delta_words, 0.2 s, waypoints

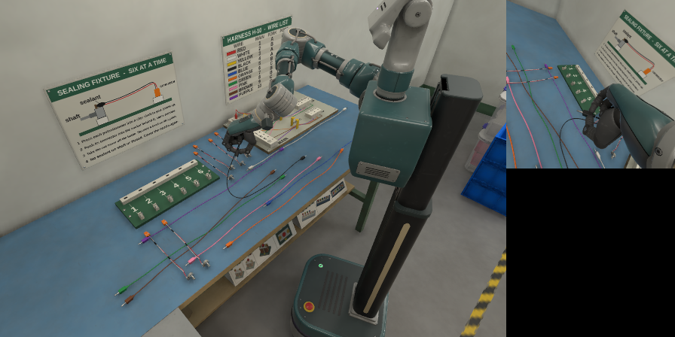R -55 603 779, -12 99 -6, -98 -10 19, 0, tips 18 36 107, 19 56 109, 7 45 62, -10 43 56, -22 42 51. Base. Camera 1608, -1 65 76, 100 1 0

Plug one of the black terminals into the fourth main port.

R right 1t501511494i502489493m500500500r499501499l500501499 B494458461
